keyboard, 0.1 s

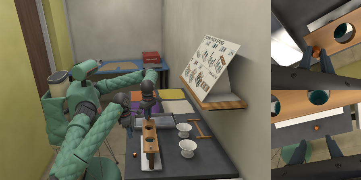R -62 638 930, 18 98 0, 0 0 -100, 47. L 47 635 1099, -1 100 0, -66 0 -75, 21. Base. Camera 1626, -2 38 93, 100 6 0

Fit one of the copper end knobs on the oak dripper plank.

L> f1 x20
